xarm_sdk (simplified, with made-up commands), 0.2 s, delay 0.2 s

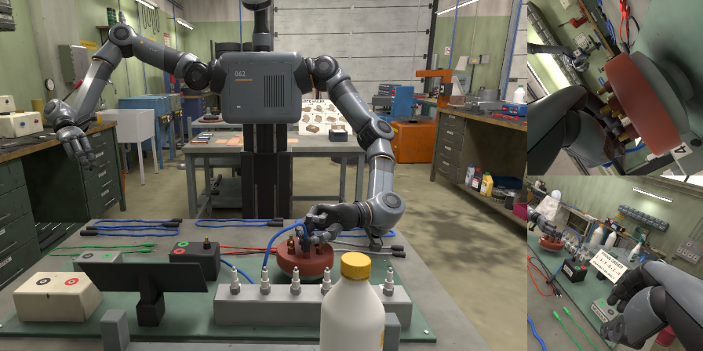R 420 -473 228, 16 38 -91, 81 48 35, 24, tips 17 27 124, 25 67 124, 6 67 124, -13 40 67. L 656 146 123, 84 -54 -11, 53 84 -6, 5, tips 14 -35 124, 24 -58 125, 6 -55 126, -14 -43 56. Base. Camera 1361 106 473, -96 -8 -28, -8 100 -1
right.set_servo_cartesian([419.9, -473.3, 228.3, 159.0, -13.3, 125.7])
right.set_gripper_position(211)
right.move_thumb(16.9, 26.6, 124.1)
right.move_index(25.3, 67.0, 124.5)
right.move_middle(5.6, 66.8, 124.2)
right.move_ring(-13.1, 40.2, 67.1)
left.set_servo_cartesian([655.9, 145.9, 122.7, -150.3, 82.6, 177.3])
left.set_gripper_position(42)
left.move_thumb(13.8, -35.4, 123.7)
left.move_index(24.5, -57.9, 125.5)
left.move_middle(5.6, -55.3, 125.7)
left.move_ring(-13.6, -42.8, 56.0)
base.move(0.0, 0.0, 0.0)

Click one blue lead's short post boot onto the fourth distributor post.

right.set_servo_cartesian([424.1, -474.1, 226.6, 159.3, -13.5, 125.7])
right.set_gripper_position(209)
right.move_thumb(17.0, 26.7, 124.1)
right.move_index(25.2, 67.2, 124.5)
right.move_middle(5.6, 67.0, 124.3)
right.move_ring(-13.0, 40.2, 66.4)
left.set_servo_cartesian([653.8, 150.4, 105.0, -133.8, 84.6, 193.6])
left.set_gripper_position(0)
left.move_thumb(21.9, -72.6, 105.1)
left.move_index(22.5, -36.4, 115.6)
left.move_middle(5.6, -34.5, 113.7)
left.move_ring(-13.3, -42.0, 56.4)
base.move(0.1, 0.0, 0.0)
